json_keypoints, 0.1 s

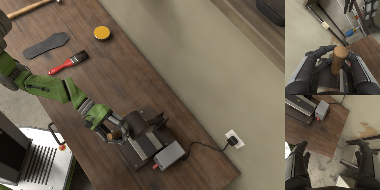R 625 -244 303, 46 33 -82, 87 -34 35, 126, tips 18 -74 147, 18 74 147, -18 74 147, -18 -74 147. L 537 8 339, 87 -43 -24, -47 -56 -69, 0, tips 19 6 147, 18 -5 146, -18 -2 146, -18 9 147. Camera 548 -252 1248, 3 43 -90, 98 15 10
{"right": {"points": [570.0, -283.6, 401.5, 561.3, -218.8, 277.1, 688.8, -268.7, 328.0], "thumb": [18.4, -73.8, 146.7], "index": [18.4, 73.6, 146.7], "middle": [-18.4, 73.6, 146.7], "ring": [-18.4, -73.6, 146.7]}, "left": {"points": [432.8, 59.5, 368.5, 532.6, 2.5, 332.5, 541.9, 13.6, 346.2], "thumb": [18.8, 6.1, 146.9], "index": [18.4, -5.1, 145.7], "middle": [-18.4, -2.0, 145.6], "ring": [-18.4, 8.9, 146.6]}}

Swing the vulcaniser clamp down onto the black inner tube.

{"right": {"points": [568.7, -280.9, 402.7, 560.2, -216.6, 278.1, 687.7, -266.3, 329.5]}, "left": {"points": [413.5, 52.4, 342.3, 508.6, -10.1, 302.9, 518.4, -1.7, 318.7], "thumb": [18.5, -7.3, 140.5], "index": [18.4, 8.8, 138.2], "middle": [-18.4, 12.4, 137.6], "ring": [-18.4, -8.5, 138.5]}}
